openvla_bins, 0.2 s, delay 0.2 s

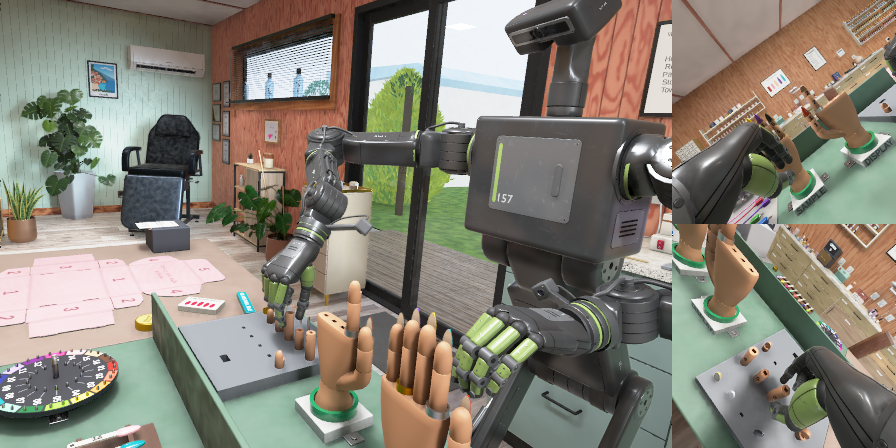R -81 166 793, -6 98 20, -60 12 -79, 17, tips 15 24 124, 16 68 125, 6 43 74, -10 40 66, -21 39 60. L 156 183 516, -67 74 -5, 67 64 38, 8, tips 15 -36 124, 21 -58 125, 4 -58 125, -12 -58 122, -28 -60 109. Camera 1218, 6 -98 -21

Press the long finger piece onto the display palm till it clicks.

128 128 127 128 128 128 45 128 128 128 128 128 128 128 128 128 128 128 128 128 128 128 128 128 128 128 128 128 20 128 128 128 128 128 128 128 128 128 128 128 128 128 128 128
